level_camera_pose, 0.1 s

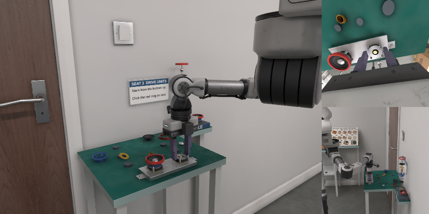R 60 317 703, 0 100 0, 83 0 55, 45. Base. Camera 354, 0 22 98, 100 2 0
R515579426500600500583500555045 B500500500

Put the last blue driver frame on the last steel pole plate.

R515578426500600500583500555054
